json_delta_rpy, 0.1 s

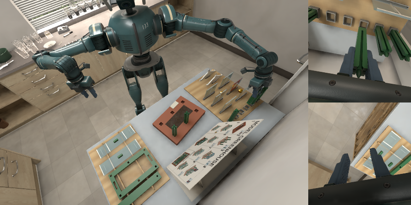R 369 -328 1093, 1 1 -100, 34 94 1, 40. L 576 542 961, 21 8 -97, -35 93 0, 20. Base. Camera 930 -43 1641, -59 4 -81, 25 96 -13

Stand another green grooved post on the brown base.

{"left": {"position": {"x": -2.9, "y": -12.2, "z": 17.1}, "rotation": {"roll": 0.1, "pitch": 0.2, "yaw": 0.4}, "grip": 0.00}}
